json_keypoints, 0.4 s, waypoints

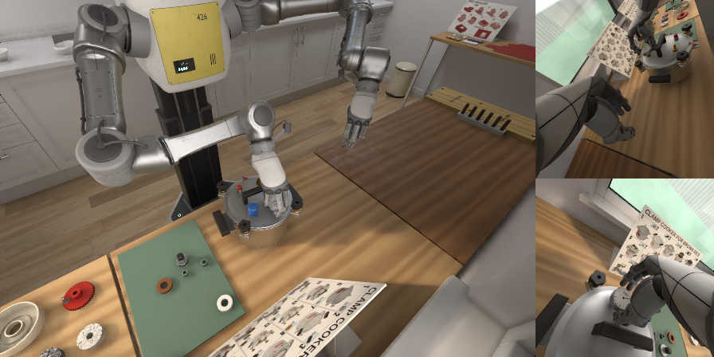R 625 -46 169, 0 -1 -100, 96 -29 0, 51, tips 13 17 134, 26 84 135, 7 84 135, -10 43 71. L 603 272 231, 0 -1 -100, -57 82 0, 32, tips 15 -27 135, 26 -74 136, 7 -75 136, -11 -43 71. Base. Camera 957 -342 703, -55 44 -71, 61 79 2
{"right": {"points": [625.5, -45.6, 289.3, 591.2, -36.3, 169.3, 658.9, -56.7, 169.3], "thumb": [13.1, 17.0, 133.8], "index": [25.9, 84.0, 135.5], "middle": [7.1, 83.9, 135.1], "ring": [-10.5, 43.3, 71.1]}, "left": {"points": [603.1, 273.0, 351.1, 588.2, 293.6, 231.0, 617.9, 251.3, 231.2], "thumb": [14.6, -26.7, 134.5], "index": [25.6, -74.3, 135.9], "middle": [7.0, -74.8, 135.5], "ring": [-10.8, -43.4, 71.4]}, "base": [0.0, 0.0, 0.000]}

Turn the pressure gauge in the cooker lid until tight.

{"right": {"points": [624.4, -47.5, 289.4, 593.8, -67.0, 169.6, 653.3, -28.7, 169.1], "thumb": [13.4, 17.1, 133.8], "index": [25.8, 83.8, 135.4], "middle": [7.1, 83.6, 135.1], "ring": [-10.5, 43.7, 70.6]}, "left": {"points": [602.8, 271.4, 351.8, 587.9, 292.1, 231.8, 617.6, 249.9, 231.9], "thumb": [14.4, -26.8, 134.5], "middle": [7.0, -74.7, 135.5], "ring": [-10.8, -43.4, 71.5]}, "base": [-0.1, -0.1, 0.000]}
